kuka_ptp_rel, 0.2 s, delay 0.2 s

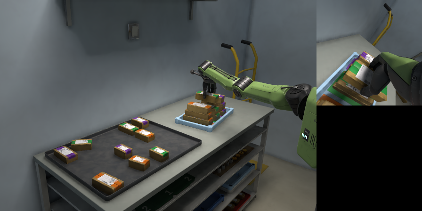R joints 54 71 30 -88 65, 270 -834 912, 0 -3 -100, -58 -81 2, 57, tips 16 7 125, 21 79 125, 4 79 125, -12 79 122. Torso joints 559. Base. Camera 695 802 1438, -7 -94 -34, -100 7 2

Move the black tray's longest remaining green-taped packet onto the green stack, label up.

PTP_REL {A1 -0.39, A2 -0.54, A3 -1.75, A4 1.87, A5 0.65}
GRIP(42.4)
